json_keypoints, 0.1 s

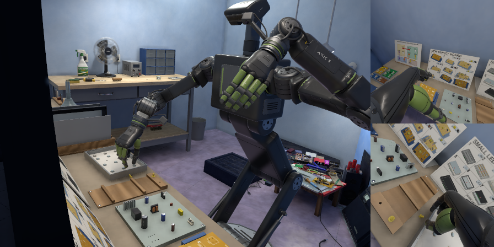R 527 -70 61, 0 -1 -100, 94 34 0, 12, tips 15 28 125, 15 65 126, 6 44 74, -10 40 66, -21 39 60. L 438 330 387, 35 -42 -84, -76 -65 1, 96, tips 15 12 123, 21 -106 124, 4 -106 125, -13 -107 122, -28 -104 102. Base. Camera 919 828 513, -55 -78 -29, -82 56 5
{"right": {"points": [526.8, -68.6, 181.4, 511.9, -75.2, 61.5, 542.1, -64.2, 61.4], "thumb": [14.7, 27.5, 124.5], "index": [15.1, 65.5, 125.6], "middle": [6.2, 43.9, 74.5], "ring": [-9.7, 39.9, 66.1], "little": [-20.9, 39.1, 59.8]}, "left": {"points": [395.3, 380.6, 487.4, 394.0, 292.3, 387.6, 481.8, 368.1, 386.8], "thumb": [15.0, 12.0, 123.1], "index": [21.1, -105.7, 124.2], "middle": [4.0, -106.2, 125.3], "ring": [-12.5, -106.9, 121.5], "little": [-28.1, -104.4, 102.2]}, "base": [0.0, 0.0, 0.000]}

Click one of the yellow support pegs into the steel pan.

{"right": {"points": [526.1, -67.1, 174.7, 513.3, -72.7, 54.7, 539.9, -63.0, 54.7], "thumb": [14.7, 30.1, 124.0], "index": [15.1, 61.8, 125.0], "middle": [6.2, 44.0, 74.5], "ring": [-9.8, 39.9, 66.1], "little": [-21.4, 39.2, 59.0]}, "left": {"points": [395.3, 379.5, 487.8, 394.0, 291.2, 387.9, 481.8, 367.0, 387.2]}}
